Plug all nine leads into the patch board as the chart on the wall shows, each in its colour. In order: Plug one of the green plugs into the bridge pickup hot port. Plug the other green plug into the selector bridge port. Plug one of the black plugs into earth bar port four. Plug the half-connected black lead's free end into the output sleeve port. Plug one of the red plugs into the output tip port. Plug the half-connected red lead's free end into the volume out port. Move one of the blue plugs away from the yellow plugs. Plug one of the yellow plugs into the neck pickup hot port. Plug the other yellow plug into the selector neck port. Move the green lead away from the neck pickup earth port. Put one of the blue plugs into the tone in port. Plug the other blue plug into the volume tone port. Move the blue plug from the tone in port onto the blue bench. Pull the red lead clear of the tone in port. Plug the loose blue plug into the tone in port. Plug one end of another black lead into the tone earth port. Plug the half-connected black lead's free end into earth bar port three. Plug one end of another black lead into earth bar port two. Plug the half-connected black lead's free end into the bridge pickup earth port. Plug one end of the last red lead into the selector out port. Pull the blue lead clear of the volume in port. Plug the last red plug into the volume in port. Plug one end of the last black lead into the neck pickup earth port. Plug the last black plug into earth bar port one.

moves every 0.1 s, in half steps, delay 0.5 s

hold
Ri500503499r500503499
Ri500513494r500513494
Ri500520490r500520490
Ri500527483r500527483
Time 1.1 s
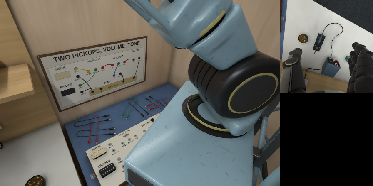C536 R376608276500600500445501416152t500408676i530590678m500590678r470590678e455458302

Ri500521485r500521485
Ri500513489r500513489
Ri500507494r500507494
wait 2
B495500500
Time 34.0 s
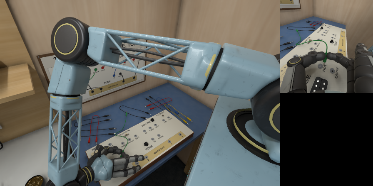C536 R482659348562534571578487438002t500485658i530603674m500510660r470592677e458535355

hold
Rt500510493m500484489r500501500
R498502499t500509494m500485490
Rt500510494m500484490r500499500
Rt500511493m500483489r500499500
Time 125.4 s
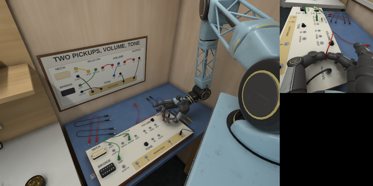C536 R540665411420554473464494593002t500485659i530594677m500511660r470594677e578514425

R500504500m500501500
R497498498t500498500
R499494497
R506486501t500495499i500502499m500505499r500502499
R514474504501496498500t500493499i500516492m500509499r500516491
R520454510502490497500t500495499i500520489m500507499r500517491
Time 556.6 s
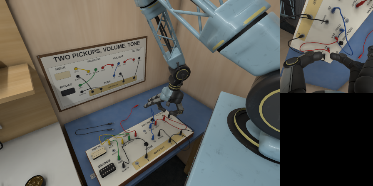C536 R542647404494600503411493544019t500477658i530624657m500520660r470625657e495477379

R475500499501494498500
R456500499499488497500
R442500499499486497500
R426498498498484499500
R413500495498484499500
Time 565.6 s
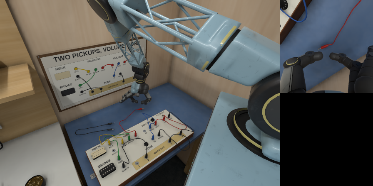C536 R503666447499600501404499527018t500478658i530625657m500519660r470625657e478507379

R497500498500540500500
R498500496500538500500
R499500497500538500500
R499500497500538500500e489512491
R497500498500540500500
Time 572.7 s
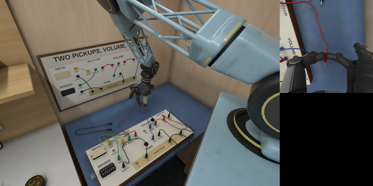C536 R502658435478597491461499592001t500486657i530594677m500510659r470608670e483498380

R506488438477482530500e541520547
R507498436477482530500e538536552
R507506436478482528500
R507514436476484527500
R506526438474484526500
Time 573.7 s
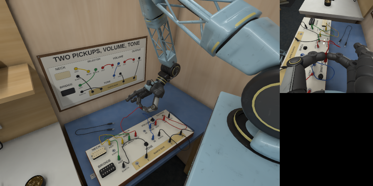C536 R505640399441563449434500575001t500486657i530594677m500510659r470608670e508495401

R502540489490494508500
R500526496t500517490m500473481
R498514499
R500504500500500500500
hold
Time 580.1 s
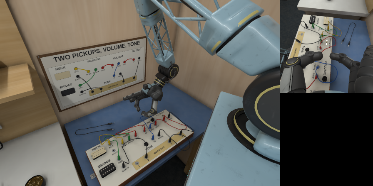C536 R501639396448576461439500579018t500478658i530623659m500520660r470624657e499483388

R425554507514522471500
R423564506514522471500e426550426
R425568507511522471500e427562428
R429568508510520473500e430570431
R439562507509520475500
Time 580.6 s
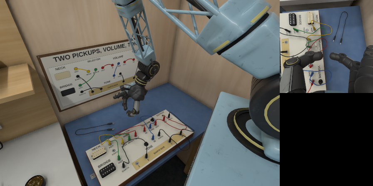C536 R481642398464591482458501591018t500478658i530623659m500520660r470624657e481476362

R447554505509520475500
R457542504507516478500
R468532502505512484500
R485520502504508490500
R494508501
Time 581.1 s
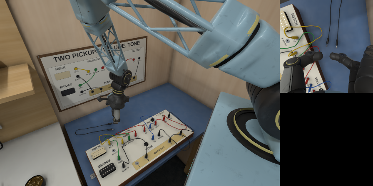C536 R463659401486599495477501597018t500478658i530623659m500520660r470624657e464492344

hold
R500500500
hold
R492506509500496500500
R479514522499492502500
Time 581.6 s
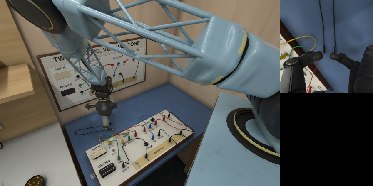C536 R455667402501600500489500599018t500478658i530623659m500520660r470624657e456504333

R472524530499488502500
R472530530500488500500e493542515
R476534523500486500500e493546512
R478536520500486500500
R488536516502490501500
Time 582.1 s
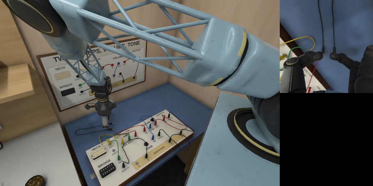C536 R453668404500600500486500599018t500478658i530623659m500520660r470624657e455506335

R496534507
R500524500
R504510500
R518502504
R532502508
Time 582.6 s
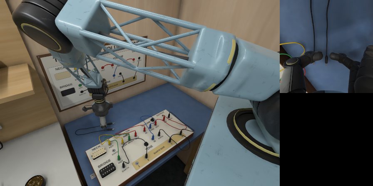C536 R447677410501600500475501597018t500478658i530623659m500520660r470624657e454517339

R534500509
R525500506
hold
R498502499
hold
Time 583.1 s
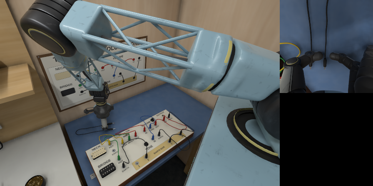C536 R450680410500600500475500597018t500478658i530623659m500519660r470624657e455518342

R497504501
R497506501
Rt500500501
Rm500501501
hold
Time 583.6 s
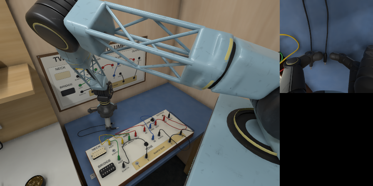C536 R453680411500600500475500597018t500478658i530623659m500519660r470624657e456517344

Ri500502498
R500506500t500503501m500497501
Rt500504501m500496501
Rt500504500m500495500
Rt500504500m500495500
R502508501m500496500
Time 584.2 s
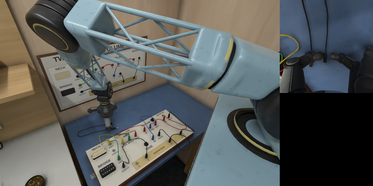C536 R453680411500600500475500597018t500478657i530623659m500519659r470624657e456517344

R502508501t500503501m500496501
Rt500500501m500499501
Rt500505497i500501499m500490495r500497503
Rt500512493i500497502m500480487r500493506
Rt500517490i500494505m500474482r500493506
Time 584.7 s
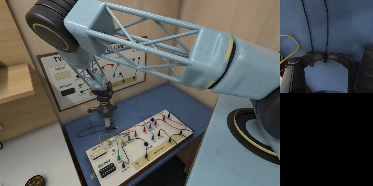C536 R453680411500600500475500597008t500482657i530622660m500514659r470624657e456517344

Rt500514493i500492507m500478486r500492506
R501506498i500492506m500479487r500492506
R501504498t500514493i500492506m500478486r500492506
R501502498m500477485r500492506e496510495
R501494498t500515492i500492506m500476484r500492506
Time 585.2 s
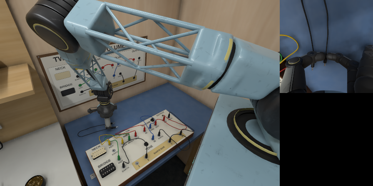C536 R453681411500600501475499597002t500485656i530620661m500510658r470621660e456517344

R502484497t500516491i500492506m500474483r500492505
R501474498t500516490m500474481r500492505
R500468500t500515491m500475483r500492505
R500474500t500512493i500497502m500480487r500492505
R500486500t500508495i500497502m500485491r500492505
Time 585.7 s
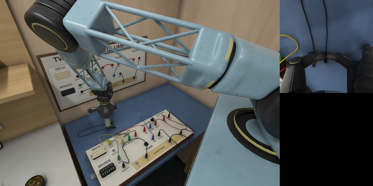C536 R453680412500600502475498597001t500486657i530615665m500510659r470614665e455517343

Rt500508496i500498501m500487492r500492504
Rr500495502
Ri500501499
R500508500r500497501
R500520500
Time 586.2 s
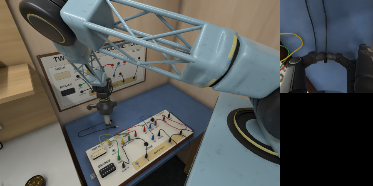C536 R453674411500600500475500597001t500486657i530607671m500510660r470601674e456512342

R500528500
R500526500
R501520498t500509495m500485491r500499500
R501520498t500511493i500506496m500483489e499518506
Rt500512492m500480487r500499501e499520509
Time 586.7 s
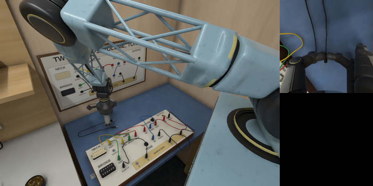C536 R453676411500600500475500597001t500486658i530602674m500510660r470595676e456514342

Rt500514491i500505497m500477484
Rt500516490m500475482
Rt500517489m500473480
Rt500516489m500474481
Rt500508495i500499500m500486492r500498501
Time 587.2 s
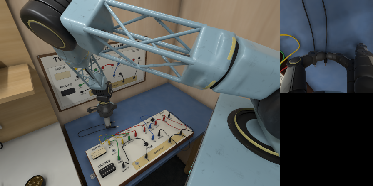C536 R453678411500600504475496597001t500486658i530604673m500510660r470597675e455515341

Rt500499500i500499501m500499500r500499500
Rm500501500
Rt500499500i500499501r500499501
Rt500499500i500501500m500501500r500499501
Rt500498500i500499501m500502500
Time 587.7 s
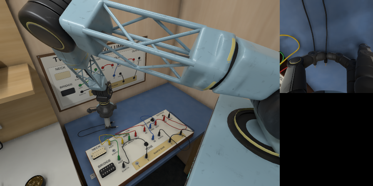C536 R453678411500600505475496597001t500486658i530607671m500510660r470598674e455516340

Rt500494500i500501499m500506500r500500501
Rt500493500i500506496m500508500r500510495
Rt500495500i500513490r500514491
R500508500t500498500r500519486
Ri500513489r500518486
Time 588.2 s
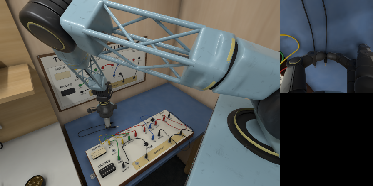C536 R453679411500600504475496597004t500484658i530607671m500512660r470601673e455516341

Rr500514488
Ri500508493r500503497
R500498500r500498502
Ri500499500
R500496500i500499501
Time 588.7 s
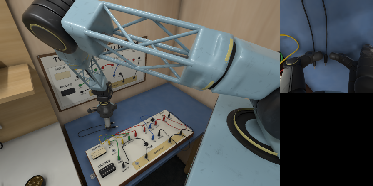C536 R453680411500600502475498597018t500478658i530616664m500519660r470619661e455517342

R500494500
R500492500
R500488500
R500482500
R500484500
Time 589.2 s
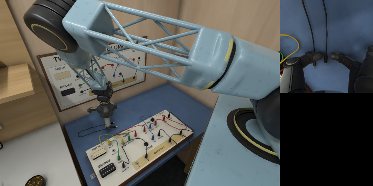C536 R453680411500600500475500597018t500478658i530624657m500519661r470625657e455517343

hold
hold
hold
R500500500500490500500
R497502501500478500500
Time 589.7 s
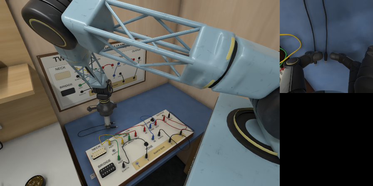C536 R453676411500600500475500597018t500478658i530625657m500519661r470625657e456514342

R497504501500472500500
R497506501500474500500e501504506
R498514499500484500500
R500522500
R502520501
R503510502
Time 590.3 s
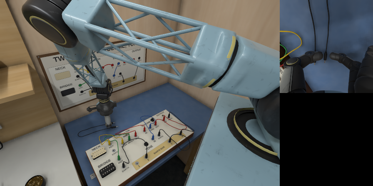C536 R452677411500600500463500593018t500478658i530625657m500519661r470625657e456514343

R509502501
R514500504m500501500
R514500504
R510500504
R503502499
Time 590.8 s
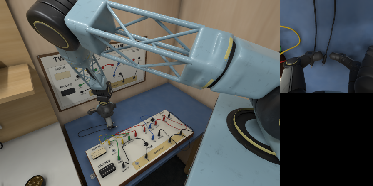C536 R452680411500600500456500590018t500478658i530625657m500519660r470625657e456516345

R498502499
R497504498
hold
R498504499
hold
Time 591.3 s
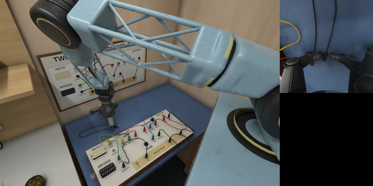C536 R455680412500600500456500590018t500478658i530625657m500520660r470625657e457516347

hold
R496504500t500503500m500497500
Rt500505500m500495500
R497506498
R498506499m500496501
